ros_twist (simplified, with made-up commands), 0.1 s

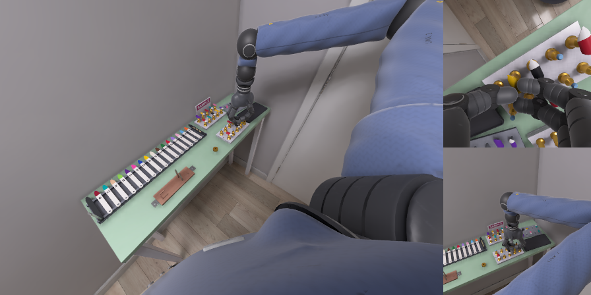R 649 -386 49, 2 0 -100, 15 99 0, 0, tips 0 -11 158, 15 9 160, -15 5 159. Base. Camera 125 -39 571, 58 -27 -77, -42 -91 0

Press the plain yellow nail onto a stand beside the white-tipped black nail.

twist: {linear: {x: 0.001, y: -0.001, z: 0.004}, angular: {x: 0.04, y: -0.02, z: 0.00}}
gripper: {position: 0.000}
thumb: {thumb_x: 0.000, thumb_y: -0.031, thumb_z: 0.005}
index: {index_x: 0.000, index_y: 0.037, index_z: 0.008}
middle: {middle_x: 0.000, middle_y: 0.040, middle_z: 0.005}
cmd_vel: {linear: {x: 0.000, y: 0.000}, angular: {z: 0.00}}
